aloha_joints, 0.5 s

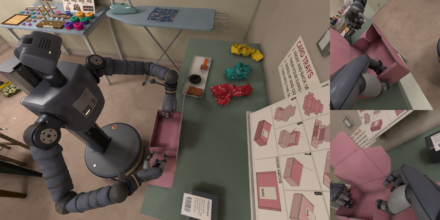R joints 23 40 -12 109 88 -49 43, 549 -142 901, -2 96 -28, 100 3 3, 22, tips 15 21 124, 15 73 125, 6 44 71, -10 40 65, -21 39 59. L joints 61 35 -44 97 86 -91 -36, 523 121 849, 3 6 -100, -6 100 6, 8, tips 16 -41 124, 23 -65 124, 7 -64 124, -10 -44 56, -22 -42 51. Torso joints 533. Base. Camera 678 -343 1605, -19 53 -83, 96 27 -6
[1.060, 0.605, -0.770, 1.686, 1.507, -1.580, -0.632, 0.08, 0.016, -0.041, 0.124, 0.023, -0.065, 0.124, 0.007, -0.064, 0.124, -0.010, -0.044, 0.056, -0.022, -0.042, 0.051, 0.395, 0.701, -0.207, 1.895, 1.543, -0.853, 0.752, 0.23, 0.015, 0.021, 0.124, 0.015, 0.073, 0.125, 0.006, 0.044, 0.071, -0.010, 0.040, 0.065, -0.021, 0.039, 0.059, 0.533, 0.000, 0.000, 0.000]

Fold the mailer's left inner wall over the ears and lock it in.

[1.118, 0.609, -0.709, 1.681, 1.579, -1.614, -0.578, 0.32, 0.015, -0.026, 0.124, 0.023, -0.074, 0.124, 0.007, -0.072, 0.124, -0.010, -0.043, 0.059, -0.021, -0.040, 0.054, 0.210, 0.950, -0.024, 1.998, 1.622, -0.956, 0.552, 0.40, 0.015, 0.011, 0.124, 0.015, 0.083, 0.125, 0.006, 0.044, 0.074, -0.010, 0.040, 0.066, -0.021, 0.039, 0.059, 0.533, 0.000, 0.000, 0.000]
